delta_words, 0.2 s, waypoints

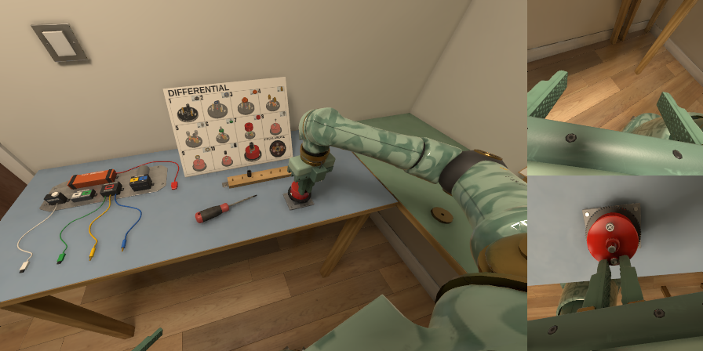R 121 441 383, -1 100 1, 92 1 38, 13. L -211 625 40, 45 52 73, 88 -9 -47, 110. Base. Camera 1323, 0 71 71, 100 0 0

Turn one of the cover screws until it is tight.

R right 3 away 2 ccw 31 close 6 L right 0 B500500500
